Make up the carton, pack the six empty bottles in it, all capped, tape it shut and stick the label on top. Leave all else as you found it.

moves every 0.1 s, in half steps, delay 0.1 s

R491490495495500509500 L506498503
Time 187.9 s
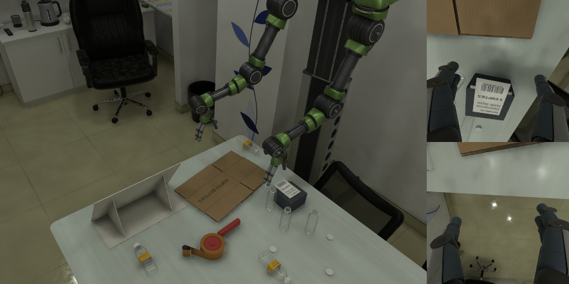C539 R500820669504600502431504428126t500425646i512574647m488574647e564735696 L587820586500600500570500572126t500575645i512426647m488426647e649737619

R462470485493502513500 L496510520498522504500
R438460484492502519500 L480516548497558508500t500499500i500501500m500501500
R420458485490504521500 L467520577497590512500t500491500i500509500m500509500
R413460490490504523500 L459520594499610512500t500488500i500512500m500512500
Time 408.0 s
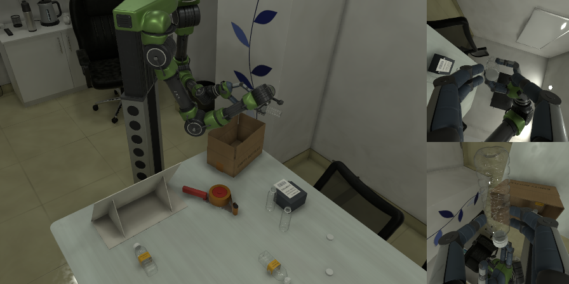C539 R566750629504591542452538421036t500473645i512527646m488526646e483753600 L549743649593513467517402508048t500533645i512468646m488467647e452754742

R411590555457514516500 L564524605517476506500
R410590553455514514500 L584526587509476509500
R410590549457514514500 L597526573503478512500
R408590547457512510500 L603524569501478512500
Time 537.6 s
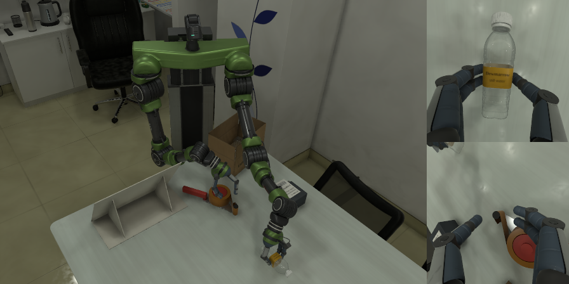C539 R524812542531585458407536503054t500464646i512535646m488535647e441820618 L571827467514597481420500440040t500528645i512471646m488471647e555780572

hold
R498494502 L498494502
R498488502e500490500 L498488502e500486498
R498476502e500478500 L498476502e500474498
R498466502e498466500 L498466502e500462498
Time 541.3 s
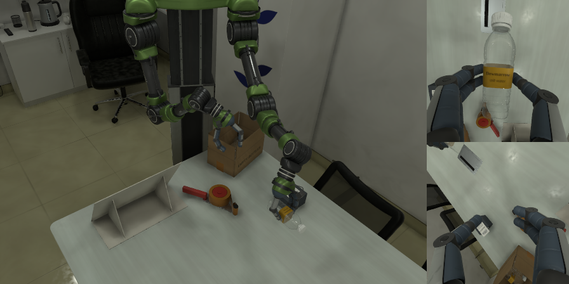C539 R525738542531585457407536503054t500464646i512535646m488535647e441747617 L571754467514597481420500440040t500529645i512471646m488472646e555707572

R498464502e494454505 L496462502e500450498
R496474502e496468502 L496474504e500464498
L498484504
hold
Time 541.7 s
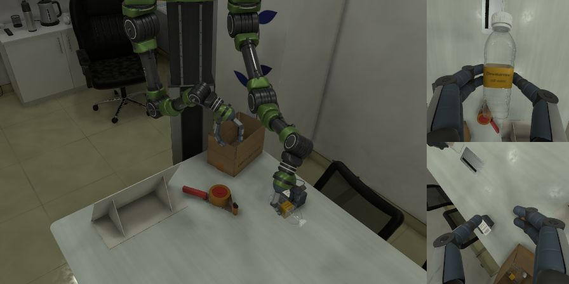C539 R525733543531585458407536503054t500464646i512535646m488535647e441741618 L571748467514597481420500440040t500529645i512471646m488472646e555702572

hold
hold
B498500502
B491500507
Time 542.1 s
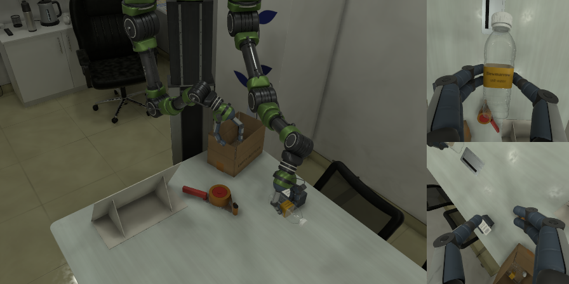C539 R525733542531585458407536503054t500464646i512535646m488535647e441740618 L571748467514597481420500440040t500529645i512471646m488472646e555701572

B480499515
B468498525
B457496533
B447496540
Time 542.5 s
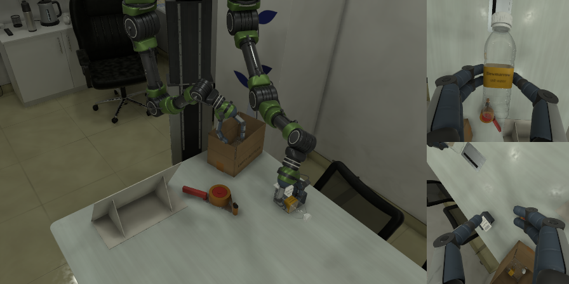C539 R529733553534585460407536498054t500464646i512535646m488535647e441741627 L579749480515597482423500436040t500529645i512471646m488472646e558702590

B440495546
B435495550
B432494553
B431493554
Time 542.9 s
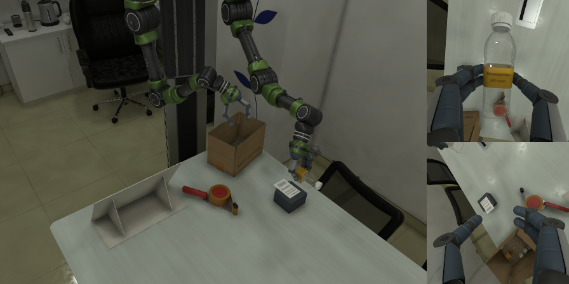C539 R536732587539585464408536486054t500464646i512535646m488535647e439741648 L596748522517597484432500426040t500529645i512471646m488472646e561702627

B432493554
B434494551
B438495548
B445495543
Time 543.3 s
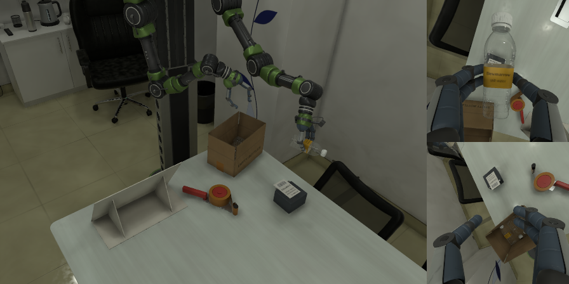C539 R539732623544585470411536472054t500464646i512535646m488535647e435740669 L608748568520597486444499417040t500529645i512471646m488472646e558701666

B454496536
B464497528
B475499520
B486499511
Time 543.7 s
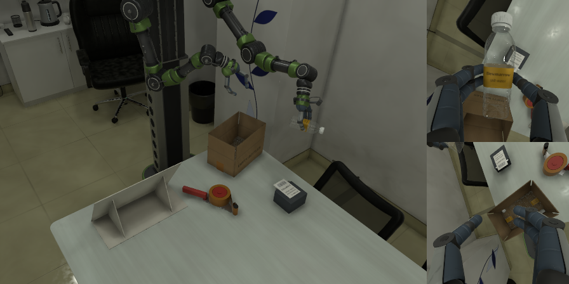C539 R538732649547585475414536463054t500464646i512535646m488535647e431740680 L612747601521597488453499412040t500529645i512471646m488472646e554701688

hold
hold
hold
hold
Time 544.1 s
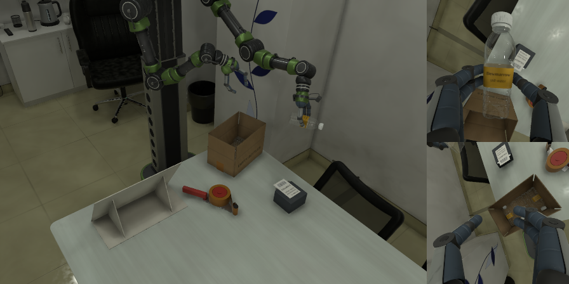C539 R539733649546585475415536462054t500464646i512535646m488535647e430740681 L613748601521597489454500411040t500529645i512471646m488472646e553701689

hold
hold
hold
hold
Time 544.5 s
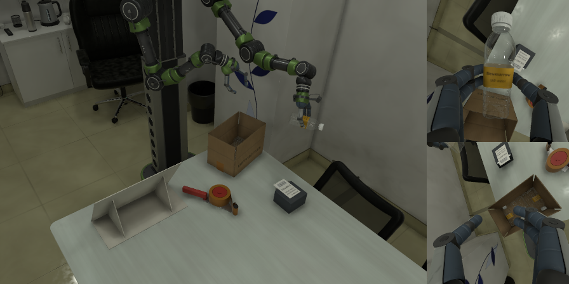C539 R538732650547585475415536462054t500464646i512535646m488535647e430740681 L613748602521597489454500411040t500529645i512471646m488472646e553702690

R500500498
hold
hold
hold
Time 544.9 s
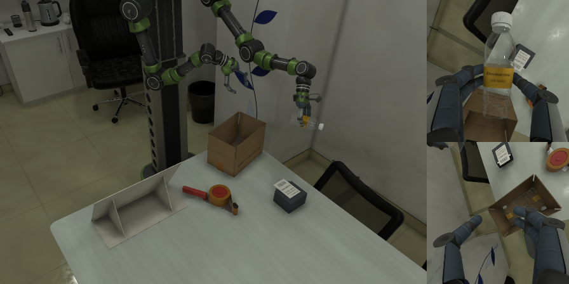C539 R538733650547585475415536462054t500464646i512535646m488535647e430740681 L613748602521597489454500411040t500529645i512471646m488472646e553701690

hold
R493498489500502500500 L462514526507502505500
R490498475500506500500 L428530549513504509500
R487498463500508500500 L400546570517506512500
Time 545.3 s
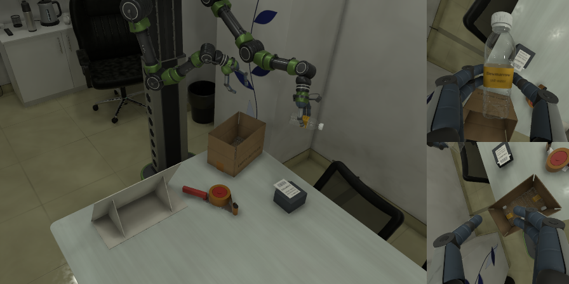C539 R538732649546585475414536463054t500464646i512535646m488535647e430740681 L611749604520598490453500412040t500529645i512471646m488472646e551705691

R482498461500510500500 L389546577517506512500
R482498461500510500500 L385546581515506513500
R482498461500510500500 L385546583515504511500
R482498461500510500500 L388548587515504509500
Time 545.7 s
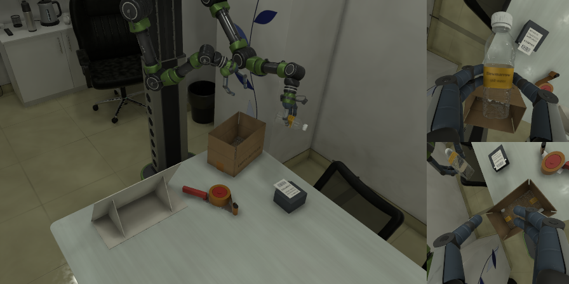C539 R536732643545585473413536467054t500464646i512535646m488535647e430740680 L593757616513599498450505413040t500529645i512471646m488472646e541719700

R482498461500510498500 L388548587515504507500
R482498461500510498500 L385546585513504505500
R480498462498508500500 L386542587512504501500
R480498462498508500500 L382540587510506499500
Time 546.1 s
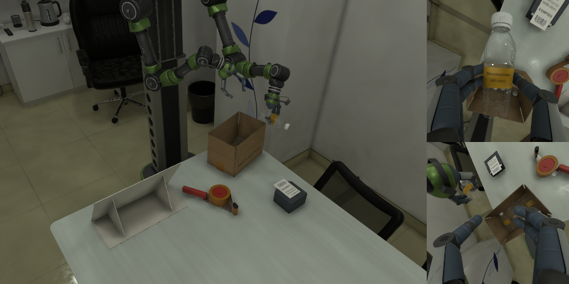C539 R533732636544585471411536472054t500464646i512535646m488535647e429740679 L576764630510599505448509415040t500529645i512471646m488472646e529731712

R481498464498510500500 L382538587510508497500
R481498464500510500500 L379538586510510497500
R479498464500510500500 L381540581510512499500
R479496464500510500500 L386552575508514501500
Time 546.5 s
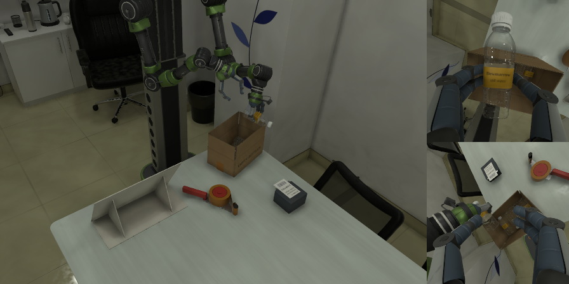C539 R530732630542585468410536476054t500464646i512535646m488535647e429740678 L557771644512599510445515418040t500529645i512471646m488472646e516739726

R481496464500510500500 L397562564509514505500
R486498475 L430550543
L462530522
L487510507
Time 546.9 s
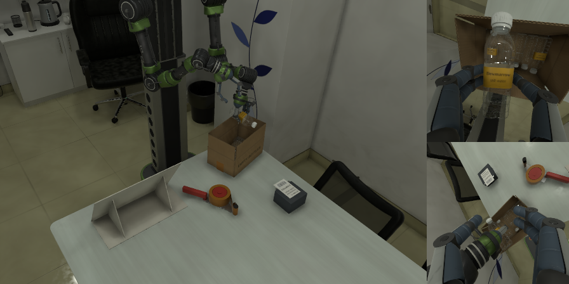C539 R527732624541585466409536481054t500464646i512535646m488535647e428740677 L542779653511599513439517423040t500529645i512471646m488472646e509742736

hold
hold
R498498502 L498498502
L500520504
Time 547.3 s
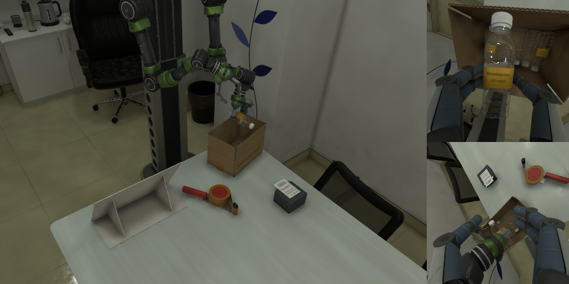C539 R527732624540585466409536481054t500464646i512535646m488535647e428740677 L541780654511599513439517423040t500529645i512471646m488472646e509742736

L507562505500502500500
L511602509
L515624513500502500500
L513630515
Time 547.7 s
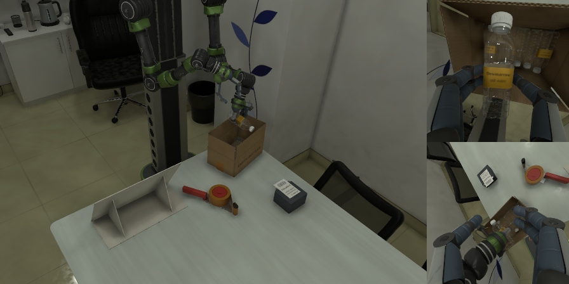C539 R527732624541585466409536481054t500464646i512535646m488535647e428740677 L542791654511599513438517423040t500529645i512471646m488472646e508742737

L514632519
L512632521
L512632521
L510608517
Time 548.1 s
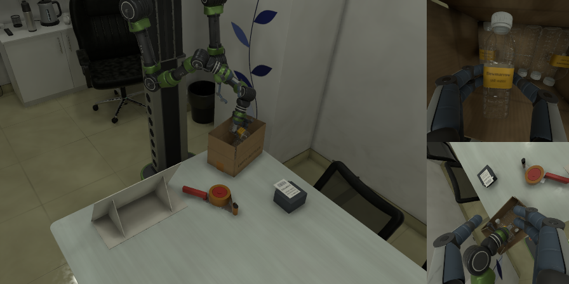C539 R527732624541585466409536481054t500464646i512535646m488535647e428740677 L545812657510599514438517423040t500529645i512471646m488472646e509742738

L505568512
L503530506
hold
hold
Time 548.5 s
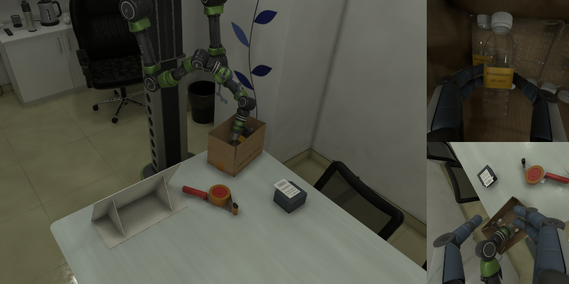C539 R527732624541585466409536481054t500464646i512535646m488535647e428740677 L546824659511599513438517423040t500529645i512471646m488472646e510742737

hold
hold
L500502500
L500508500
L500512500
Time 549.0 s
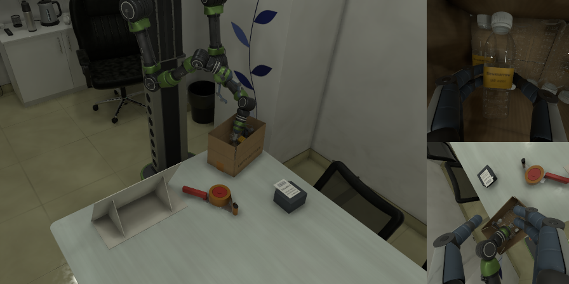C539 R527732624541585466409536481054t500464646i512535646m488535647e428740677 L546824659511599513438517423040t500529645i512471646m488472646e510742737

L500514502
L500514502
L500514504
L500514504
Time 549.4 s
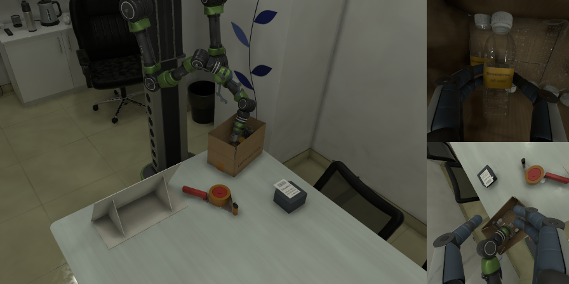C539 R527732624541585466409536481054t500464646i512535646m488535647e428740677 L546827659511599513438517423040t500529645i512471646m488472646e510741736

L500514504
L500514504
L500514504
L500514504
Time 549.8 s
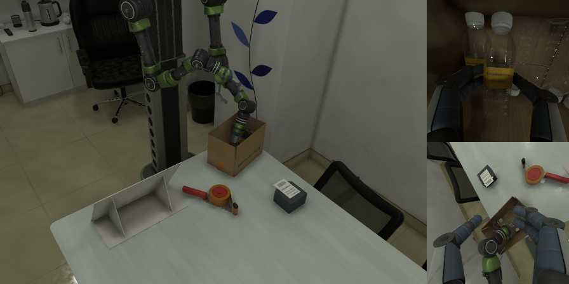C539 R527732624541585466409536481054t500464646i512535646m488535647e428740677 L547829659511599513438517423040t500529645i512472646m488472646e511741735

L500514502
L500514502
L500516504
L498498500
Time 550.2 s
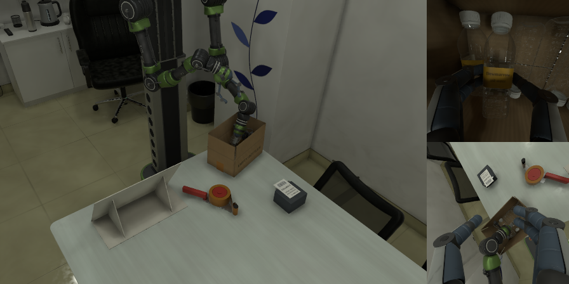C539 R527732624541585466409536481054t500464646i512535646m488535647e428740677 L547831659511599513438517423039t500528645i512471646m488472646e511741735

hold
hold
hold
hold
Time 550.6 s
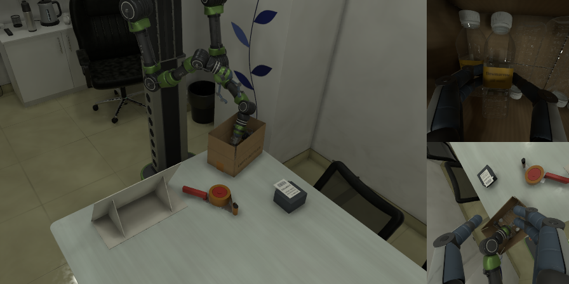C539 R527732624541585466409536481054t500464646i512535646m488535647e428740677 L547831659511599513438517423040t500528645i512471646m488472646e511741735

hold
Lt500494499i500506499m500506499
L498498502t500498500i500502500m500502500
Lt500501500i500499500m500499500
Lt500502500i500498500m500498500
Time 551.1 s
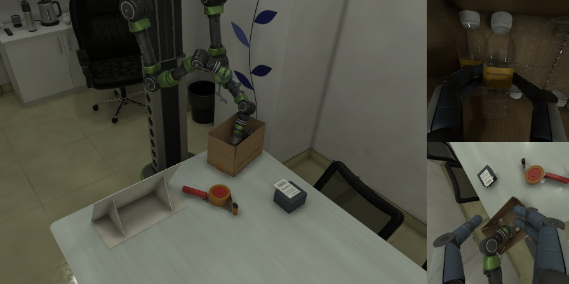C539 R527732624541585466409536481054t500464646i512535646m488535647e428740677 L547831659511599513438517423042t500529646i512470646m488470647e511741735

Lt500503500i500497500m500497500
Lt500505500i500496500m500496500
Lt500507500i500495500m500495500
Lt500508500i500497500m500497500
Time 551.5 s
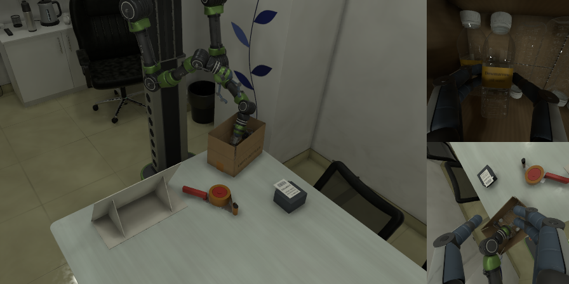C539 R527732624541585466409536481054t500464646i512535646m488535647e428740677 L547830659511599513438517423048t500532645i512466646m488466647e511741735

Lt500508500i500499500
Lt500507500
L498496500
L496478498
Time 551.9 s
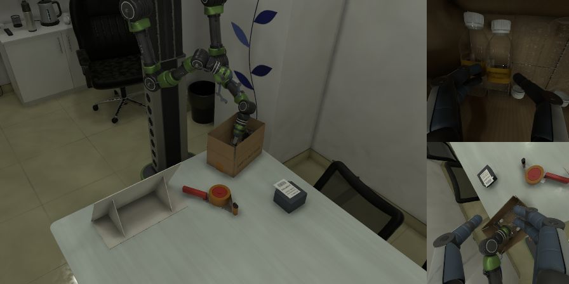C539 R527732624541585466409536481054t500464646i512535646m488535647e428740677 L547830659511599513438517423054t500536645i512464646m488465647e511741735

L493456495t500504501
L489426491t500500501
L487402487t500497500
L487388487
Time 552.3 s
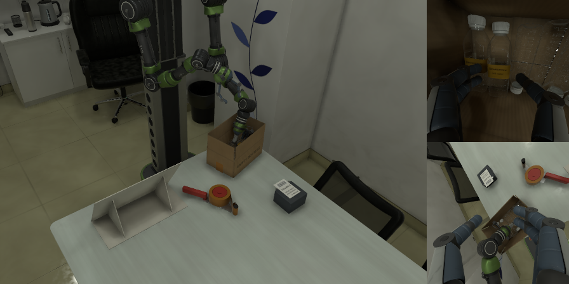C539 R527732624541585466409536481054t500464646i512535646m488535647e428740677 L546823658511599513438517423058t500540646i512464646m488465647e509742737

L487382485t500497500
L485382487
L485382485
L487382485
